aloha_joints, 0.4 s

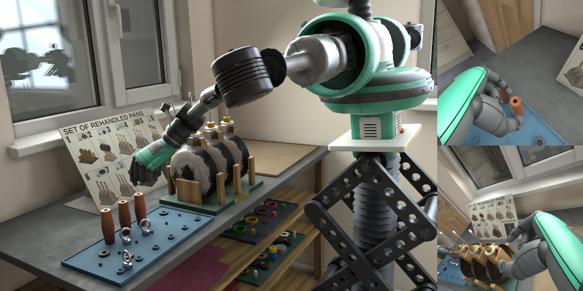R joints 76 105 -70 137 132 -25 32, 389 -182 383, 1 88 -47, 100 -2 0, 21, tips 14 22 125, 15 72 126, 6 43 74, -10 40 66, -22 39 59. L joints 84 81 -103 116 31 -67 133, 492 402 139, 40 -15 -91, -36 -93 0, 25, tips 15 -19 124, 15 -75 125, 6 -43 74, -10 -40 66, -22 -39 59. Torso joints 287. Base. Camera -274 1145 490, 55 -80 -25, -83 -56 -6
[1.467, 1.411, -1.794, 2.031, 0.537, -1.174, 2.329, 0.26, 0.015, -0.019, 0.124, 0.015, -0.075, 0.125, 0.006, -0.043, 0.074, -0.010, -0.040, 0.066, -0.022, -0.039, 0.059, 1.328, 1.837, -1.227, 2.390, 2.295, -0.441, 0.550, 0.22, 0.014, 0.022, 0.125, 0.015, 0.072, 0.126, 0.006, 0.043, 0.074, -0.010, 0.040, 0.066, -0.022, 0.039, 0.059, 0.287, 0.000, 0.000, 0.000]

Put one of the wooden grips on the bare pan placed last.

[1.397, 1.347, -1.814, 1.899, 0.488, -1.083, 2.363, 0.26, 0.015, -0.019, 0.124, 0.015, -0.075, 0.125, 0.006, -0.044, 0.074, -0.010, -0.041, 0.066, -0.021, -0.040, 0.059, 1.330, 1.838, -1.228, 2.391, 2.298, -0.441, 0.548, 0.22, 0.014, 0.022, 0.125, 0.015, 0.072, 0.126, 0.006, 0.043, 0.074, -0.010, 0.040, 0.066, -0.021, 0.040, 0.059, 0.287, 0.000, 0.000, 0.000]
